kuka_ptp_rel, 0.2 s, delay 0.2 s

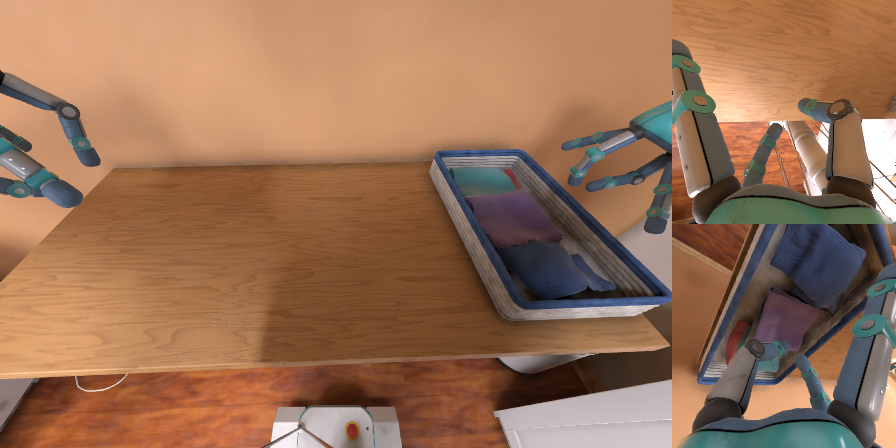R joints 47 73 -68 88 106 -58 -68, 442 -390 121, 2 36 -93, 13 92 36, 15, tips 0 0 119, 98 0 106, 0 28 123, -98 0 106. L joints 47 79 -57 132 -101 68 28, 346 274 211, 11 -22 -97, 81 -55 21, 28, tips 0 29 123, 98 0 107, 0 -12 123, -99 0 106. Torso joints 632. Base. Head 0 48. Camera 155 0 354, 67 0 -74, 0 -100 0

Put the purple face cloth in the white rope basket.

R: PTP_REL {A1 1.56, A2 2.03, A3 -1.24, A4 6.47, A5 -4.68, A6 -0.79, A7 12.62}
R: GRIP(15.1)
L: PTP_REL {A1 -0.01, A2 0.02, A3 0.01, A4 0.05, A5 -0.02, A6 0.00, A7 0.04}
L: GRIP(27.9)
